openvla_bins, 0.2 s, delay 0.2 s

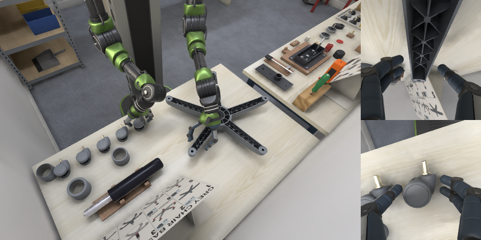R -197 7 972, -14 39 91, 88 -36 29, 68, tips 0 -43 145, 12 42 146, -12 42 146. L 81 97 878, -37 86 35, 83 47 -28, 62, tips 0 40 146, 12 -39 147, -12 -39 147. Base. Camera 855, 4 -56 -83

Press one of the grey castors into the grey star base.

128 128 128 128 128 128 108 128 130 128 128 126 128 128 126 128 128 129 129 128 128 128 96 128 126 128 128 130 128 128 130 128 128 128 128
